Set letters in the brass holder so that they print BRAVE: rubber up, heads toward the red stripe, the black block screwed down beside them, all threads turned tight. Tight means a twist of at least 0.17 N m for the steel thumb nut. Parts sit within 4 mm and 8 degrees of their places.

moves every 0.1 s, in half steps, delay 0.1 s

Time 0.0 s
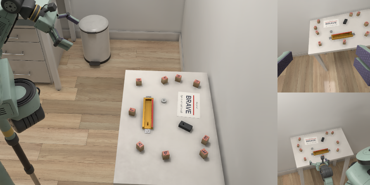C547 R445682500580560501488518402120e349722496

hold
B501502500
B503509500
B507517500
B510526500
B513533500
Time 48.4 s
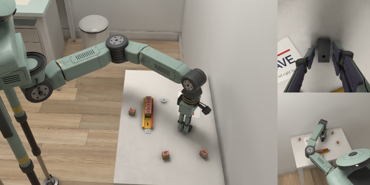C547 R557757449500600500444500417038e487704505

hold
hold
hold
hold
hold
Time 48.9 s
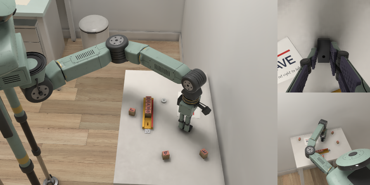C547 R557757449500600500444500417025e487704505

R500498500500500500493
R500498500500500500504
hold
hold
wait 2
R500476500
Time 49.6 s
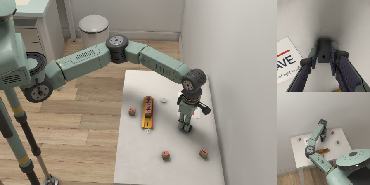C547 R557757449500600500444500417025e487704505

R498454500500498500500
R489444502500486500500
R479454503500472500500
R466464505500452500500
R456472504500432500500e479486530
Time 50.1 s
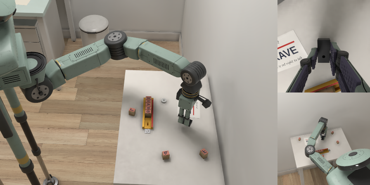C547 R554747449500600500455500411025e485698508

R450480505500420502500e478492532
R449486507500420502500
R447490507500418502500
R448492505500418502500
R450494505500418502500
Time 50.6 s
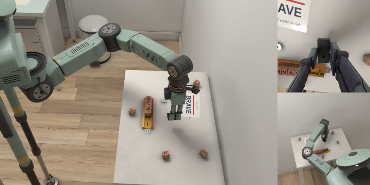C547 R541742451501600500524500403025e478694516

R449496507500418502500
R449500507500418502500
R448502505500416502500
R448504505500416502500
R449506507500420500500
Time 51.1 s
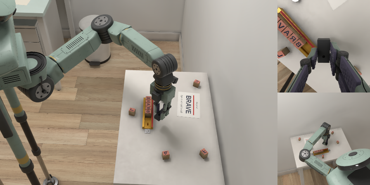C547 R528742452500600500584500445025e470689523

R451512507500426500500e472490522
R460518505500438502500e480498518
R475528503500460502500e489504512
R489532502e496508507
R496524499
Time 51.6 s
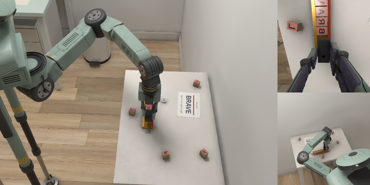C547 R518747454500600500600500494025e466688527

R498510500500500500500
hold
hold
R502500500
R502504502
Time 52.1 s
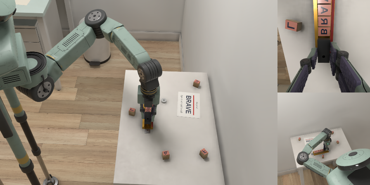C547 R518749454500600500600500495025e466688528

R501506504
R501510504
R500512502
R500512500
R500512500
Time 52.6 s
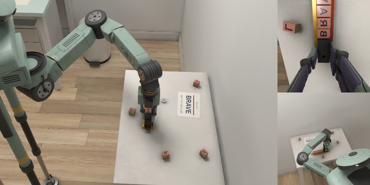C547 R518751454500600500600500494025e466690528

R500512500
R500512500
R500500500
hold
hold
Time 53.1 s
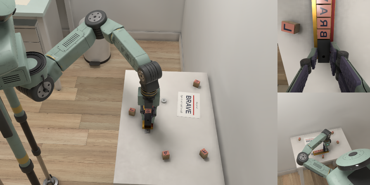C547 R518752454500600500600500494025e466690528

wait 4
R500504500
R500506500
R500508500
hold
hold
hold
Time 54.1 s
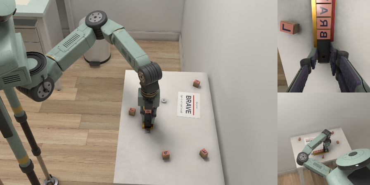C547 R518753454500600500600500494025e466690528

R500502500
R500504500
R500506500
R500506500
R500508500
R500508500
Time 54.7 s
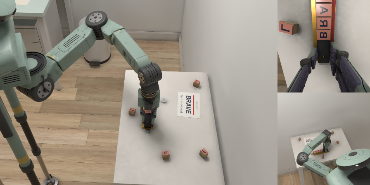C547 R518754454500600500600500494025e466691528

R500506500
R500506500
R500506500
R500506500
R500506500
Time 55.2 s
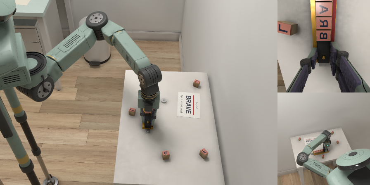C547 R518756454500600500600500494025e466691528

R500508500
R500510500
hold
R500508500
R500508500500500502500
R500506500
hold
R500500500
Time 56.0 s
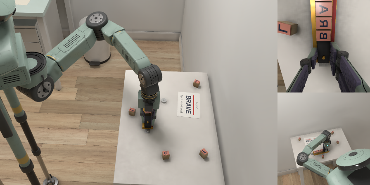C547 R518756454500600500600500494025e466692528

hold
hold
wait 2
R500502500500500500510
R500502500500500500507
hold
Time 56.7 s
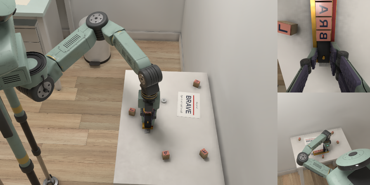C547 R518756454499600500600501494027e466692528

hold
hold
hold
R500478500
R503456503
R514448522
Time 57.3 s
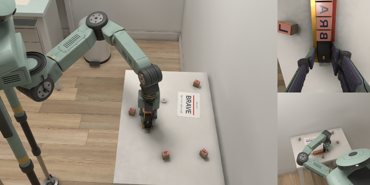C547 R518753454499600500600501494032e466689528

R527458545500500500505
R546472578
R558488599
R565504611
R561514602
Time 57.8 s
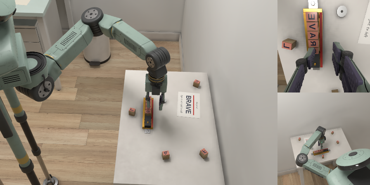C547 R528745472499600500600501495037e461689532

R547522580
R528524549
R513516523
hold
hold
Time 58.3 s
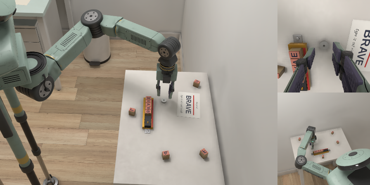C547 R537750487499600500600501495037e460692534

hold
hold
R500518498
R500534498e503526505
R500542498e503528505
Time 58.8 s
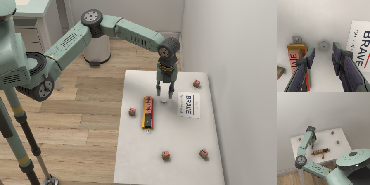C547 R537752487499600500600501495037e460694534

R500540498
R500530498
R500518500
hold
hold
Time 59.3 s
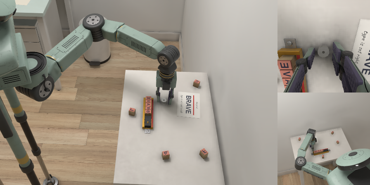C547 R537760486499600500600501495037e461698534

R500500500500500500482
hold
hold
hold
hold
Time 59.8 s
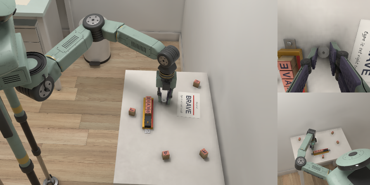C547 R537760486499600500600501495023e461698534

hold
hold
R500500500500500500496
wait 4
R500478500
R498454498
R493440486
R483444467
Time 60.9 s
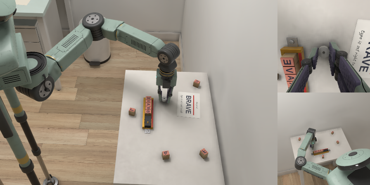C547 R537753486500600500600500495022e460694534

R465452435
R447466408
R440482394
R440496392
R446510402
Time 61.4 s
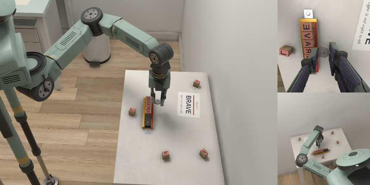C547 R525744465500600501600500495022e463687529

R456524420e527506479
R474534453e518518492
R490536481
R499524496
hold
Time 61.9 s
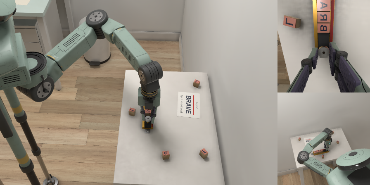C547 R518751452499600500600501495022e467689526

hold
hold
R500502500
R498506502
R498508502
R500508500
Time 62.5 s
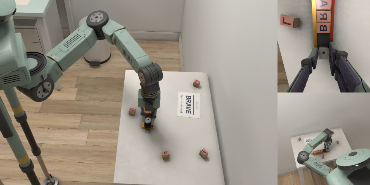C547 R517752452499600500600501495022e467689527

R500508500
R500506500
R500504500
hold
hold
R500502500500524500500
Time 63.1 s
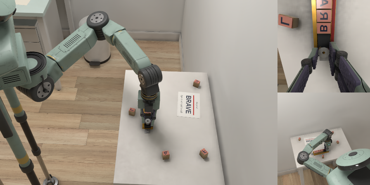C547 R518754451500600500600500495023e468690527

R500502502500550500500
R500502502500580500500
R500502502500604500500
R500502502500618500500
R502502502500616500500e505530503
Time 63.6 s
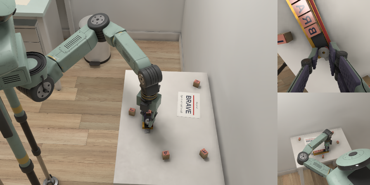C547 R517754451500600500577500436022e468694527

R502502502500618500500
R502502502500620500500
R502502502500618498500
R502502502500618498500
R502502502500618500500
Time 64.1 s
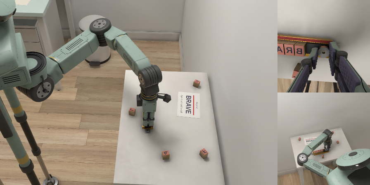C547 R517754451500600500483500401023e469700528

R504502501500618500500e507526497
R504502501500620500500
R504502501500620500500
R502502500500616498500
R502502500500618498500
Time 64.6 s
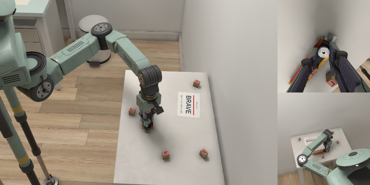C547 R517754452500600500406500467022e470705528

R502502500500618500500
R502502498500620500500e500492498
R502502498500620500500
R502502498500620500500
R502502498500620500500
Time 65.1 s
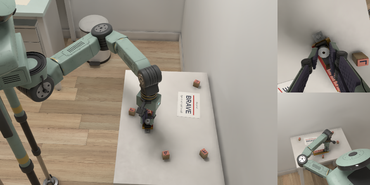C547 R518754451500600500424500565022e470706527

R500502498500618500500
R500502498500618500500
R500502498498618500500e495484503
R500502500498618500500
R500502500500616500500
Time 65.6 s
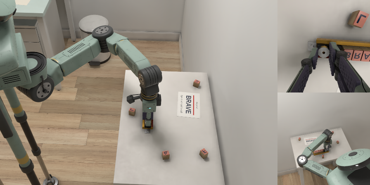C547 R518754451500600500520500598023e470705528

R500502500500594500500
R500502500500562500510
R500502500500496500508
R500502500500434500500
R500500500500396500500
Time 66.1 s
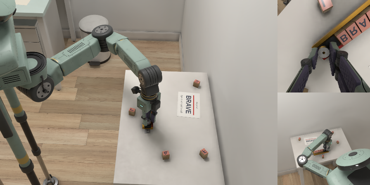C547 R518754451500600500560500580029e470706527

R500498498500384500500
R502500500500384500500
R502500500500386500500
R500500500500382500500
R500500500500382500500
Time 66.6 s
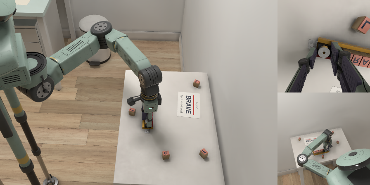C547 R518754451500600500463500593031e470701527

R500500500500382500500
R500500500500384500500
R502500500500382498500
R500500502500382500500
R500498502498384500500
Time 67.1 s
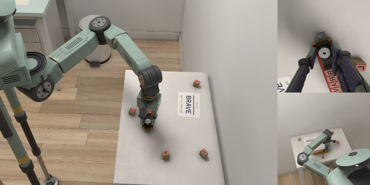C547 R518754451500600501401500513031e468694527

R500500502500384500500
R500500500500384500500
R500500500500384500500
R500500500500384500500
R500500500500384500500
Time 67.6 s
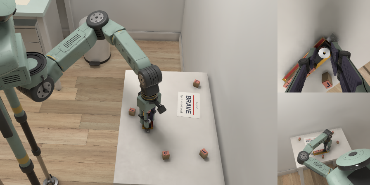C547 R518754452500600500439500421031e467687526

R500500500500384500500
R498500502500384500500e500500500
R498500500500384500500e501508504
R498502500500382500500
R500500500500382500500e500500500
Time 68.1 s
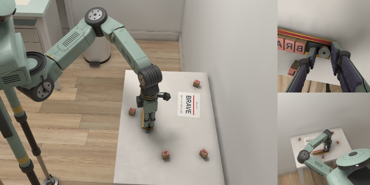C547 R518754452500600500538500407031e466683525

R500498500500382500500e500506502
R500500500500382500500e500502500
R500500498500386500500e502506500
R498500498500390500500
R500502500500398500500e497486497
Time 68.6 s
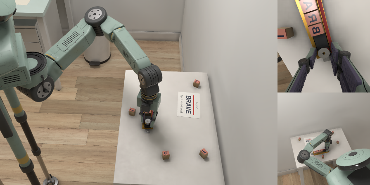C547 R517754451500600500599500487031e466684525

R500500500500436500500
R500500500500476500500
R500500500500496500500
hold
R500500500500504500489
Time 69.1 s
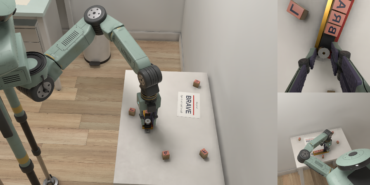C547 R517754451500600500597500525031e466682525

R500500500500526500500
R500500500500552500500
R500500500500584500500
R500500500500608500500
R500500500500622500500
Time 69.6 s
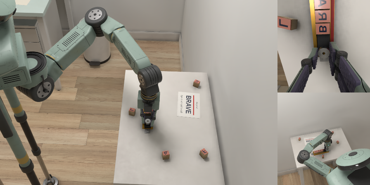C547 R517754452500600500596500471023e467686526

R500500500500626500496e506538510
R500500500500626500500
R500500500500624500500
R500500500500624500500
R500500500500624500500
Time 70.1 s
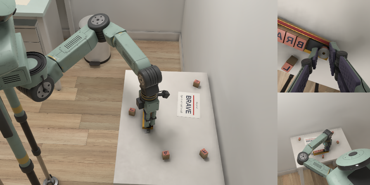C547 R518754452500600500516500401022e468694527

R500500500500624500500
R502500500500624500500
R502500502500622500500e506528499
R502500502500624500500
R502500500500624500500
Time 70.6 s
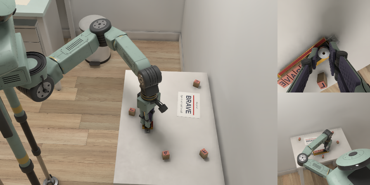C547 R518754451500600500418500442022e469701528

R502500500500622500500
R502500500500622500500
R502500500500624500500
R502500500500624500500
R502500500500622498500e505522497
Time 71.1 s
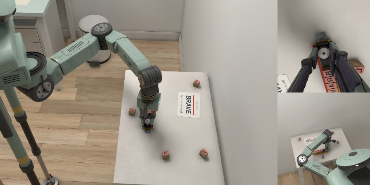C547 R517754451500600500412500547022e470705528

R502500500500622498500
R502500500500626500500e500506502
R502500500500624500500e495478503
R502500500500624500500
R502500500500620500500
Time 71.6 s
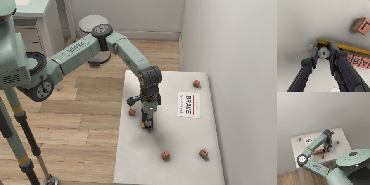C547 R517754451500600500504500600022e470705528

R502500500500618500500
R502500498498600500500
R502500498498568500510
R502500498498498500508
R500500498500432498500
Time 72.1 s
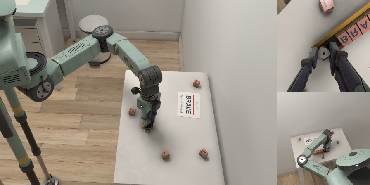C547 R518754451499600500563501578028e471707527

R500500500500398500500
R500500500500386500500
R502500500500382500500
R500500500500384500500
R500500500498384500500e495490503
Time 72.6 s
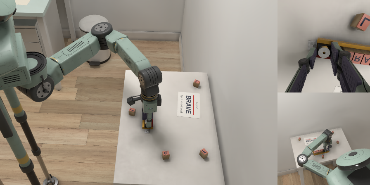C547 R518754451500600500469500595030e470703527

R500500502500384500500
R502500500500386500500
R502500500500386500500
R500500500500384500500
R500500502500382500500
